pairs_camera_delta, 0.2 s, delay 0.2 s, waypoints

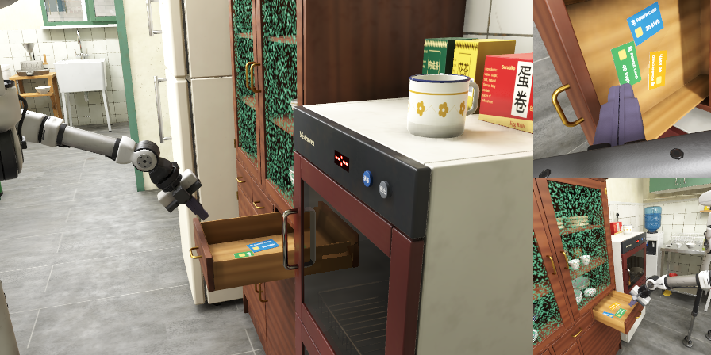R -173 101 1297, 59 69 41, 76 -65 1, 0. Camera 641, -3 -95 -32

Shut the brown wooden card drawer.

position x=-50 y=+54 z=-17 rotation rx=+0.4 ry=+0.9 rz=-2.8 grip=+1
